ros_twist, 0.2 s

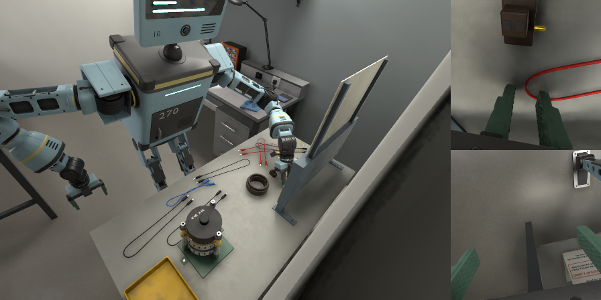R 29 -446 716, -1 2 -100, 0 100 2, 110. L 583 300 774, 38 -14 -92, 33 94 0, 25. Base. Camera 809 -444 1563, -50 56 -66, 69 72 9

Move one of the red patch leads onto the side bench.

right_twist: {linear: {x: 0.000, y: 0.000, z: 0.000}, angular: {x: 0.00, y: 0.00, z: 0.00}}
right_gripper: {position: 0.110}
left_twist: {linear: {x: 0.000, y: 0.001, z: -0.023}, angular: {x: 0.00, y: 0.00, z: 0.00}}
left_gripper: {position: 0.025}
cmd_vel: {linear: {x: 0.000, y: 0.000}, angular: {z: 0.00}}
